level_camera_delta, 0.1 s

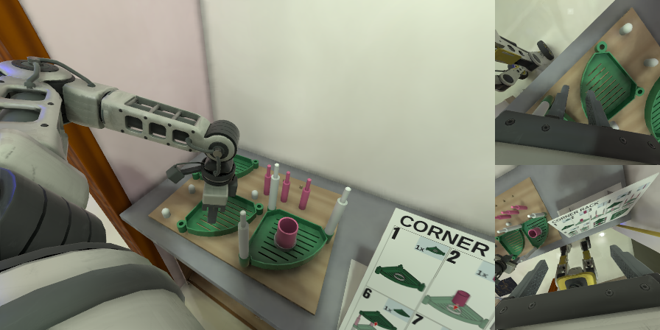R 307 43 113, 0 100 0, 76 0 -65, 110. L -86 406 312, -19 98 -1, -6 0 100, 31. Base. Head 40 39. Camera 549, 0 64 77, 100 0 0

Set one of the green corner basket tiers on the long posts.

R500499500500500500500 L495544515501498501500 B500500500
